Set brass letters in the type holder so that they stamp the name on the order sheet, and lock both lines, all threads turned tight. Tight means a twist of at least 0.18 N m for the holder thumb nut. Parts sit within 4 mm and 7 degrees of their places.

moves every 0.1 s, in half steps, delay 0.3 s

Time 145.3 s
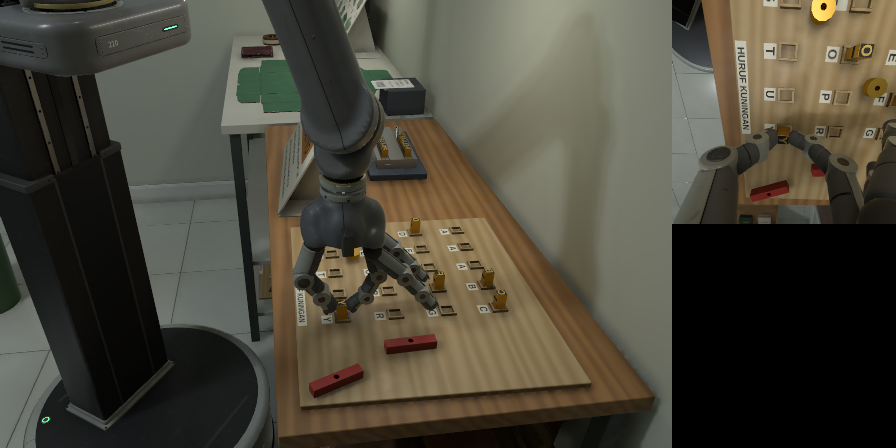C532 R505622404500600500600500509010t500481676i530623659m500515678r470621660e462465420

R507436530i500492505r500492505
R516442562i500492505r500492505
R522462589i500492505r500492505
R526482605i500492505r500492505
R525494606i500492505r500492505
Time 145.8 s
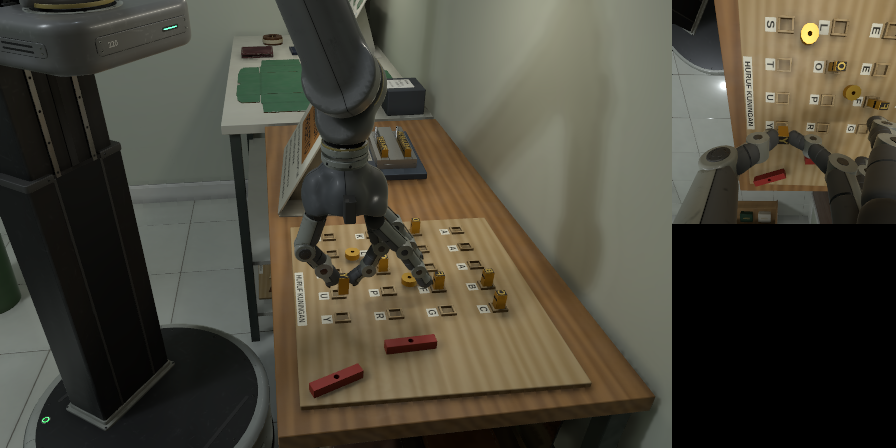C532 R506611409501600500600499509010t500482675i530609668m500514678r470609669e459457424

R525500606i500493504
R525500606
R525500606
R525500606
R523500606502500501500
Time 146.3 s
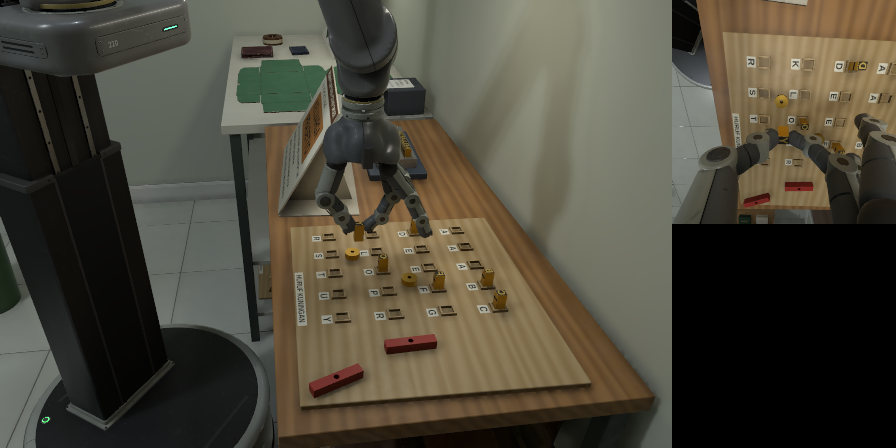C532 R513607438500600500600500509010t500482675i530599675m500514678r470599675e467450441

R523500606e521502560
R522500607e520504564
R520500608e518504567
R517500609e514506570
R515498608e511506568
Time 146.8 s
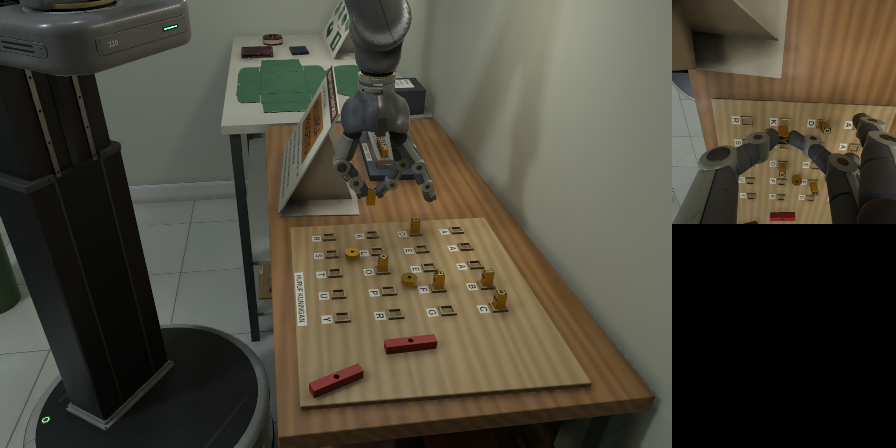C532 R519607467500600500600500509010t500482675i530598676m500514678r470598676e474450460

R513498607e509508567
R513498607e506510568
R512500609e504512567
R511500608500502500500e503514564
R511500608e502516564
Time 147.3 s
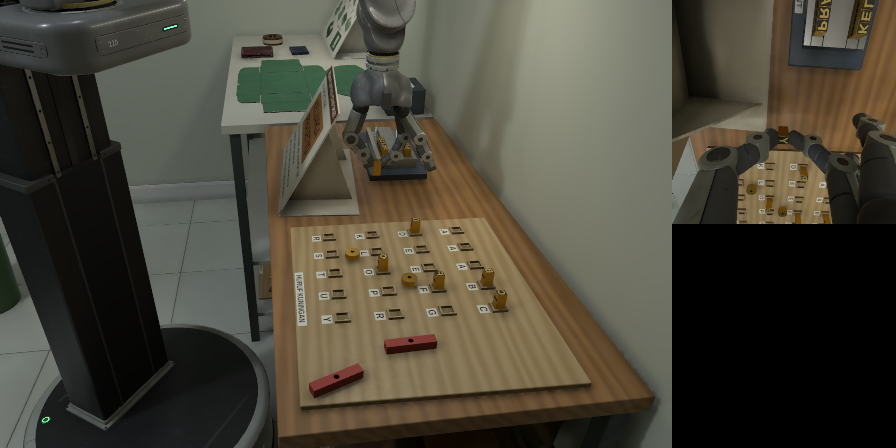C532 R524607497500600500600500509010t500482675i530598676m500514678r470598676e478452479

R511500608501500498500e500518563
R511498608
R509500607
R509500598
R509502585
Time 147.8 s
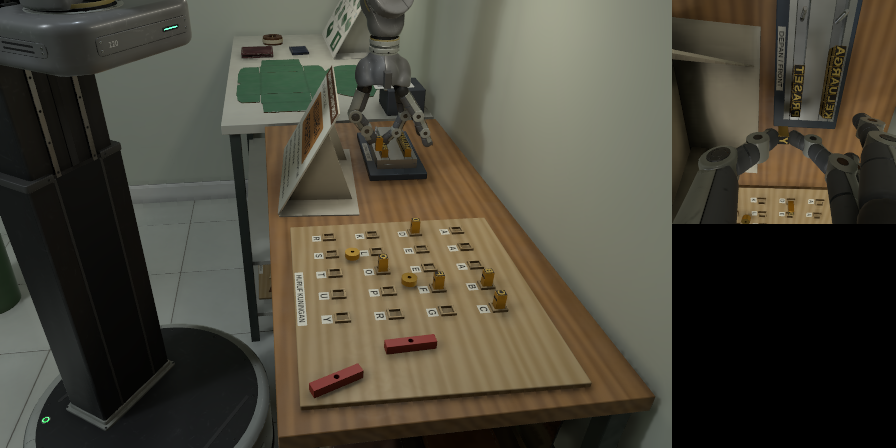C532 R527607527500600500600500508010t500482675i530598676m500514678r470598676e479456498

R508502560
R503506535
R502502514
hold
hold
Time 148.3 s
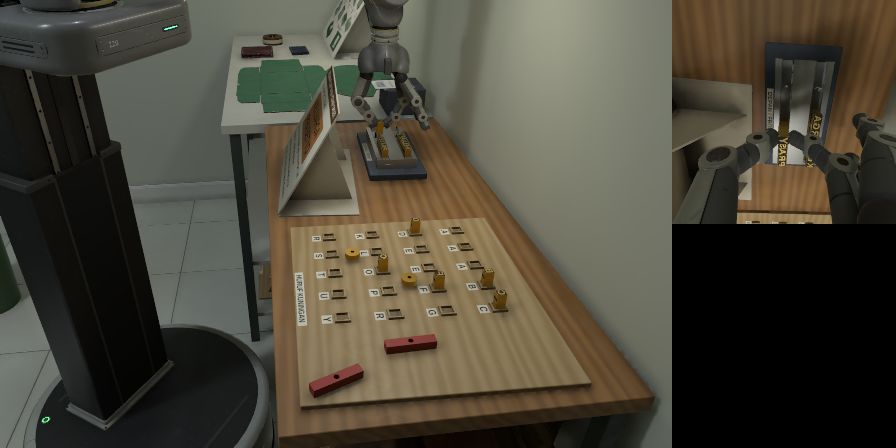C532 R529608550500600500600500508010t500482675i530598676m500514678r470598676e478462512

R498500499
hold
hold
hold
hold
hold
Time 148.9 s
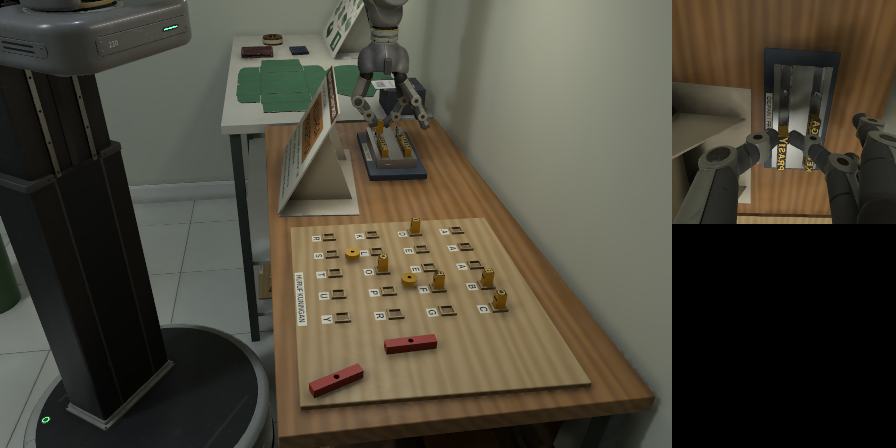C532 R529608551500600500600500508010t500482675i530598676m500514678r470598676e478463513

R498512499499502497500
R496526498501502494500
R496530498
R501524498
R503520499
R501518498
R499512497
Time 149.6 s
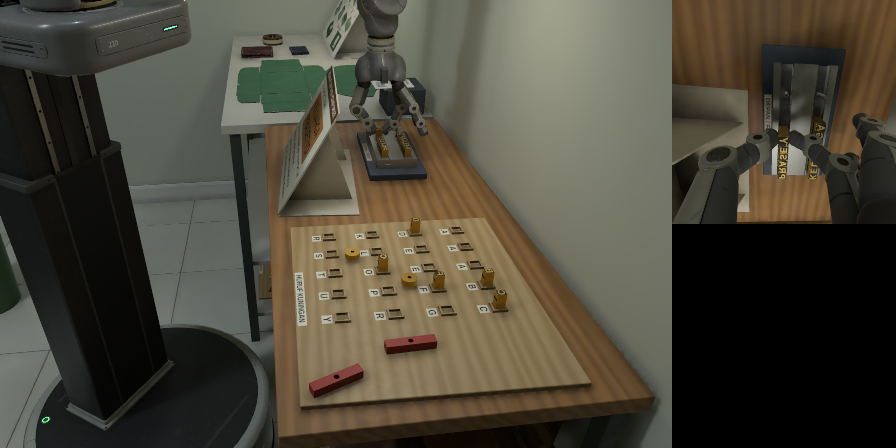C532 R529613551503600501600497507010t500482675i530598676m500514678r470598676e479465514

R499506497
R499504497
hold
hold
Rt500508497m500487495
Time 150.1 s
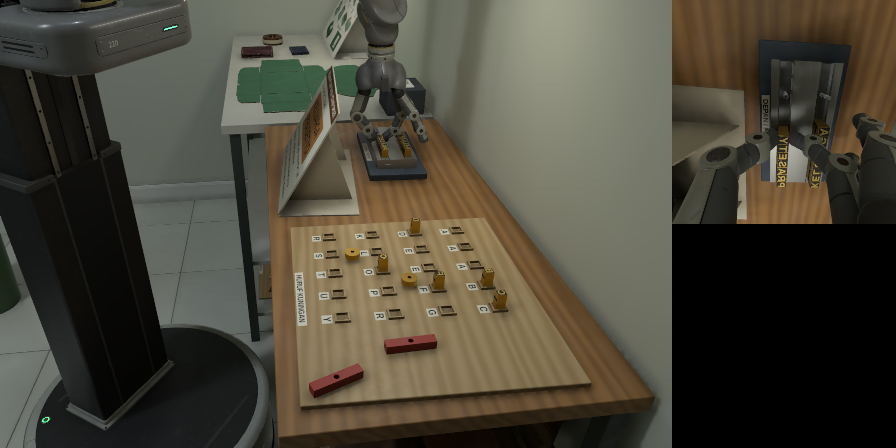C532 R529617550503600501600497507009t500482675i530598676m500515678r470598676e480468515

R499500497t500503499m500495498
R499498497t500499500m500501500
R499492497t500498500m500502500
R499474497t500496500m500503500
R498456490t500495500m500503500
R497460456t500494500i500513492m500507500r500513492
R495474417499500502500i500520488r500520487
R495488394i500520487r500520487
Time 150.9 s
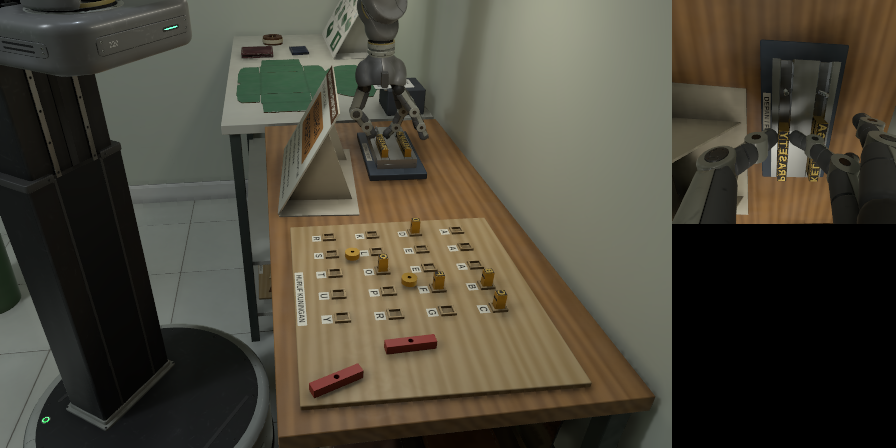C532 R529613550503600501600497507015t500479675i530598676m500518678r470598676e479466514

R494496392t500498501i500514490r500515489
R494498392r500509493
R494500392i500508493r500505496
R495500390499498502500i500505496r500504496
R493500389i500504497
